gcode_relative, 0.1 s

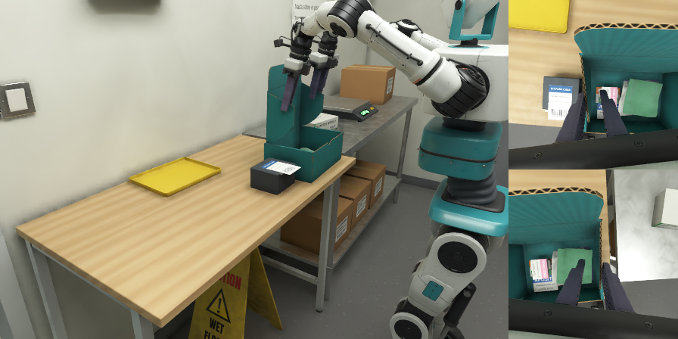R 578 -118 255, 22 -5 -97, -20 -98 0, 30. L 576 115 254, 22 5 -97, 20 -98 0, 25. Base. Camera -45 1203 536, 53 -76 -38, -82 -57 -1

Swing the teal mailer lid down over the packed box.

T1 G91 G1 X-1.0 Y-1.9 Z0.1 A0.1 B1.1 C1.8 S22.2
T2 G91 G1 X-1.3 Y2.4 Z0.5 A-0.1 B1.1 C-1.3 S21.2
